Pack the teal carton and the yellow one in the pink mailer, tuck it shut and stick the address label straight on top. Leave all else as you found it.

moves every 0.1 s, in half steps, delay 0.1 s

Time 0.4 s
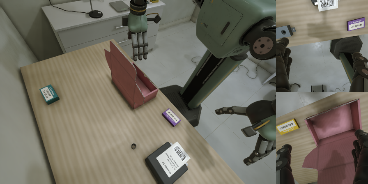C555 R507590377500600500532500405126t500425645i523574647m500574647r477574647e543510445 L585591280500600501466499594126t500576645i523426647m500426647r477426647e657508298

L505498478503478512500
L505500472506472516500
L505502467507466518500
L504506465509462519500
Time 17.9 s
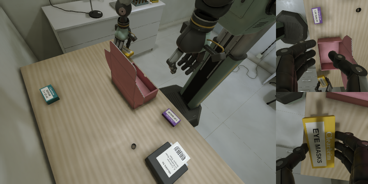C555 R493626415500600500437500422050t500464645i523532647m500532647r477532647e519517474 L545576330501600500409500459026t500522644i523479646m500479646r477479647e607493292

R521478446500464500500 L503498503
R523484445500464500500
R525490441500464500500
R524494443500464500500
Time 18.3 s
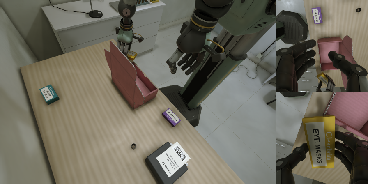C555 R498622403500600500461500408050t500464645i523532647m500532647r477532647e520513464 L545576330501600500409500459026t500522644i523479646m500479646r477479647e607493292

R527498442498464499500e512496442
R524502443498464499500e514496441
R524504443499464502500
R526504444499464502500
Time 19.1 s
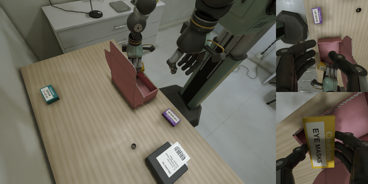C555 R508623377500600500515500401050t500465645i523532647m500532647r477532647e526513440 L545576330501600500409500459026t500522644i523479646m500479646r477479647e607493292

R524500443499464502500
R522498442497464501500e524526449
R522496444498466499500e522536453
R516494457500472500500e522530459
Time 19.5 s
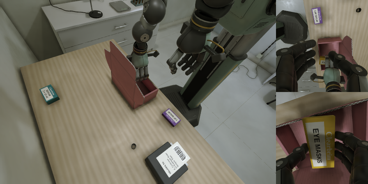C555 R513624363500600500541500409050t500465645i523532647m500532647r477532647e532516428 L545576330500600500409500459026t500522644i523479646m500479646r477479647e607493292

R513494469499480502500e521520466
R509496484499488502500e513514479
R504498495
R501498503
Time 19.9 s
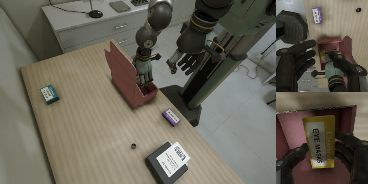C555 R515623355500600500556500417050t500465645i523532647m500532647r477532647e535520421 L545576330500600500409500459026t500522644i523479646m500479647r477479647e607493292

hold
hold
hold
hold
R500498504
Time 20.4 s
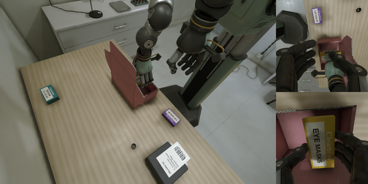C555 R515623355500600500556500417050t500465645i523532647m500532647r477532647e535521421 L545576330500600500409500459026t500522644i523479646m500479647r477479647e607493292

hold
R500498504501500498500
hold
R503498503
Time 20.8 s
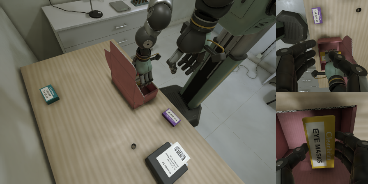C555 R515623355500600500556500417050t500465645i523532647m500532647r477532647e535521421 L545576330500600500409500459026t500522644i523479646m500479646r477479647e607493292

hold
R500504504
R500514504
R500530504
R499544502499502502500
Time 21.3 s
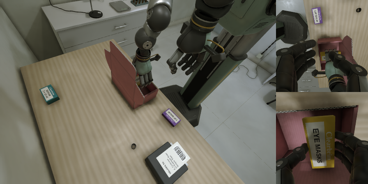C555 R515625355501600500556500417050t500465645i523532647m500532647r477532647e535522421 L545576330500600500409500459026t500522644i523479646m500479646r477479647e607493292

R501554503e501556492
R503558503
R502556505
R504550502e512550488
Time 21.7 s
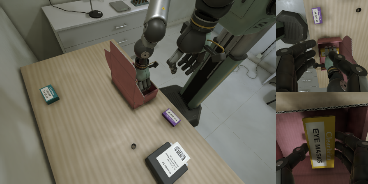C555 R515637356500600500555500416050t500464645i523532647m500532647r477532647e535532420 L545576330500600500409500459026t500522644i523479646m500479646r477479647e607493292

R503540503e510544491
R503528503t500510499i500494499m500494499r500494499
R501512503t500503500i500498500m500498500r500498500
Rt500499500i500501500m500501500r500501500
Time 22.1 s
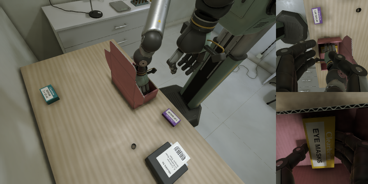C555 R515646355500600500555500416050t500464645i523532647m500532647r477532647e537540418 L545576330500600500409500459026t500522644i523479646m500479646r477479647e607493292

hold
Ri500501500m500501500r500501500
Rt500500499i500501500m500501500r500501500
Rt500498500i500503500m500503500r500503500
Rt500496500i500504500m500504500r500503500
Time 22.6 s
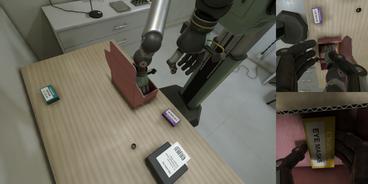C555 R515647355500600500555500416054t500462645i523534647m500534647r477534647e537540418 L545576330500600500409500459026t500522644i523479646m500479646r477479647e607493292

Ri500503500m500503500r500503500
Rt500499500i500503500m500503500r500503500
hold
Rt500501500i500501500m500501500
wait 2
R503482503
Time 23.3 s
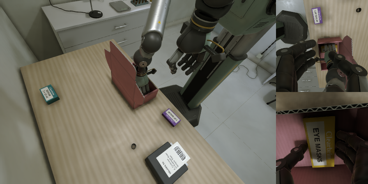C555 R515646355500600500555500416060t500460645i523538647m500538647r477538647e537540418 L545576330500600500409500459026t500522644i523479646m500479646r477479647e607493292

R502462505
R507434509
R512414514t500499500i500502500m500502500r500502500
R515414530t500495500i500505500m500505500r500505500
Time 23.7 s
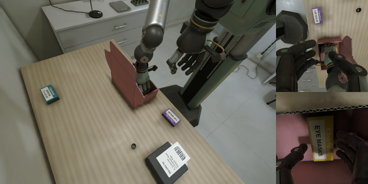C555 R515639356500600500555500417060t500460645i523538647m500538647r477538647e535535421 L545576330501600500409500459026t500522644i523479646m500479646r477479647e607493292

R518432549501498498500t500492500i500509500m500509500r500509500
R517454572501494498500t500491500i500508500m500508500r500508500
R515476591501494498500t500494500e463470582
R514490604501494498500e464476589
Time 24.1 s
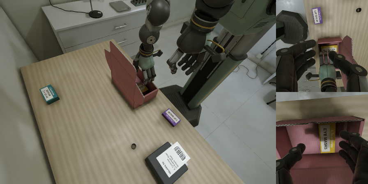C555 R519624366499600500557500418074t500454645i523545647m500545647r477545647e527524434 L545576330500600500409500459026t500522644i523479646m500479646r477479647e607493292

R516496607501492498500
R516498607501492498500
R515498608500492500500
R513496608500492500500
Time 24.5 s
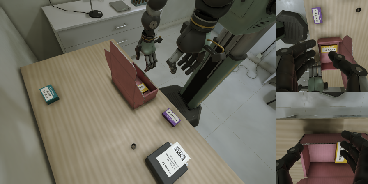C555 R522623388500600500561500421078t500451645i523547647m500547647r477547647e520520455 L545576330501600500409500459026t500522644i523479646m500479646r477479647e607493292

R513498608501492498500e495488594
R514498610501492498500e502490592
R516498607501492498500e507492596
R516498607500492500500
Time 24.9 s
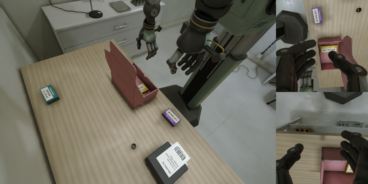C555 R525622412500600500566500425078t500451645i523547647m500547647r477547647e519517477 L545576330501600500409500459026t500522644i523479646m500479646r477479647e607493291

R515498608502492501500
R515496608502492501500
R515498608501492498500
R515498608501492498500e544502606
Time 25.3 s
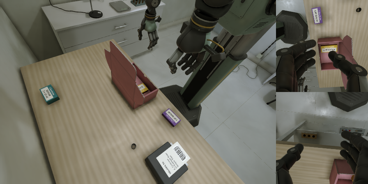C555 R528622435500600500571500429078t500451645i523547647m500547647r477547647e523517500 L545576330500600500409500459026t500522644i523479646m500479646r477479647e607493292

R514498606500494500500e554502603
R514498606502494501500
R516498607502492501500
R516496605501492498500
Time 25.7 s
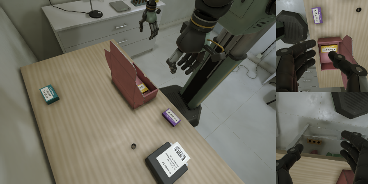C555 R530622459500600500574500433079t500451645i523547647m500547647r477547647e536518525 L545576330501600500409500459026t500522644i523479646m500479646r477479647e607493292

R514498599501492498500
R512498575502494501500
R509498545
R504498521
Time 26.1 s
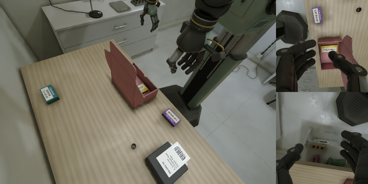C555 R533622480500600499578499438079t500451645i523547647m500547647r477547647e555526544 L545576330500600500409500459026t500522644i523479646m500479646r477479647e607493292

hold
hold
hold
hold
